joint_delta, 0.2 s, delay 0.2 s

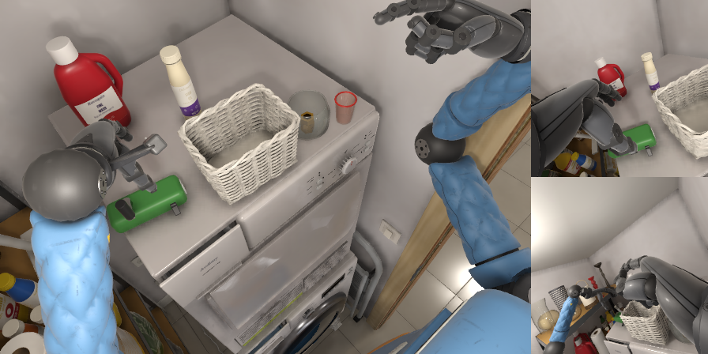R joints 101 21 6 101 74 -102 80, 326 -200 1989, 9 97 -22, 92 1 40, 0, tips 35 77 94, 30 110 120, 6 40 65, -13 38 60. L joints 126 19 -69 53 -97 89 -143, 565 130 1856, 17 -25 -95, -98 8 -20, 84, tips 17 4 123, 28 -97 125, 6 -97 125, -17 -97 121. Torso joints 761. Camera 137 153 2294, 49 -29 -82, -63 -77 -10

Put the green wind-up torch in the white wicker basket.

R501500500501501499501500t501500501i500500500m500500500r500499501 L448496476504480449410501t500500500i500501499m500500500r500500500
